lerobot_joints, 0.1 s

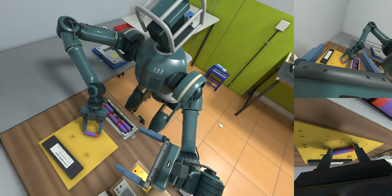R joints 113 22 -121 115 -114 44 -110, 461 2 20, 44 33 -84, -60 80 0, 64. L joints 49 35 13 100 -72 96 -25, 453 252 306, 28 -95 -16, -96 -29 2, 110. Torso joints 256. Base. Camera 567 331 715, -52 -34 -78, -70 70 16
{"right_j1.pos": 113.4, "right_j2.pos": 22.0, "right_j3.pos": -121.5, "right_j4.pos": 115.4, "right_j5.pos": -114.0, "right_j6.pos": 43.6, "right_j7.pos": -109.9, "right_grip.pos": 58, "left_j1.pos": 49.2, "left_j2.pos": 35.3, "left_j3.pos": 13.0, "left_j4.pos": 99.7, "left_j5.pos": -72.0, "left_j6.pos": 96.0, "left_j7.pos": -24.8, "left_grip.pos": 100, "t1.pos": 256.4, "forward.pos": 0.0, "left.pos": 0.0, "turn_left.pos": 0.0}

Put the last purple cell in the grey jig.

{"right_j1.pos": 115.3, "right_j2.pos": 22.6, "right_j3.pos": -120.5, "right_j4.pos": 115.0, "right_j5.pos": -109.1, "right_j6.pos": 43.5, "right_j7.pos": -113.2, "right_grip.pos": 48, "left_j1.pos": 49.2, "left_j2.pos": 35.3, "left_j3.pos": 13.0, "left_j4.pos": 99.7, "left_j5.pos": -71.9, "left_j6.pos": 96.0, "left_j7.pos": -24.8, "left_grip.pos": 100, "t1.pos": 256.4, "forward.pos": 0.0, "left.pos": -0.1, "turn_left.pos": 0.0}
